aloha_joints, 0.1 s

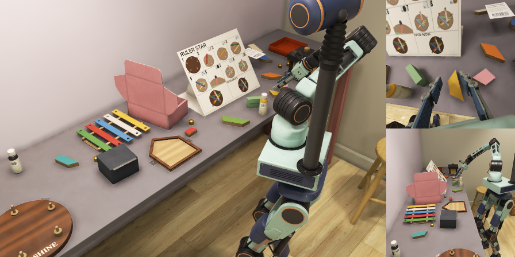R joints -53 -58 -129 96 1 38 89, 196 -537 78, 66 -5 -75, -7 -100 1, 52. Torso joints 403. Base. Camera -172 1276 1124, 35 -73 -59, -91 -41 -2
[-0.925, -1.017, -2.253, 1.680, 0.014, 0.665, 1.552, 0.38, 0.403, 0.000, 0.000, 0.000]

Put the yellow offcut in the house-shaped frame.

[-0.922, -1.047, -2.266, 1.673, 0.003, 0.655, 1.534, 0.38, 0.402, 0.000, 0.000, 0.000]
